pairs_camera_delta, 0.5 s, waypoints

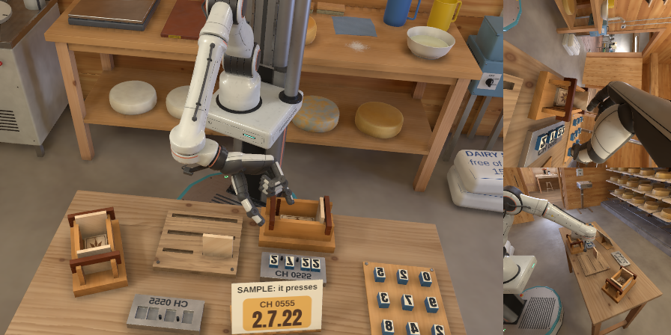R 61 109 1278, 51 86 0, 73 -43 53, 60, tips 21 11 177, 21 122 178, 9 62 105, -14 57 94, -31 55 85. Base. Camera 1074, 6 -75 -66

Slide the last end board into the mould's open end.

position x=-109 y=+20 z=-32 rotation rx=-1.1 ry=+25.8 rz=+24.1 grip=-1 thumb thumb_x=+0 thumb_y=+0 thumb_z=+0 index index_x=+0 index_y=+1 index_z=+0 middle middle_x=+0 middle_y=+0 middle_z=-1 ring ring_x=+0 ring_y=+0 ring_z=+0 little little_x=+0 little_y=+0 little_z=+0 | base forward=+0 left=+0 turn_left=+0.0
